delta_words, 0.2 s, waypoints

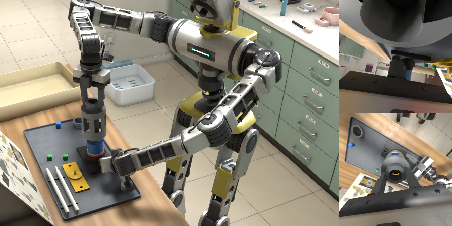R -217 828 1347, 0 100 -1, 93 0 -36, 48. L -155 1038 1304, -30 56 77, -94 -1 -35, 0. Camera 1909, 2 54 84, 100 -4 0

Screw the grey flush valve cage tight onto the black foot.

R left 1 down 10 away 1 tipaway 0 close 8 L right 1 down 6 near 1 tipnear 1 tipright 1
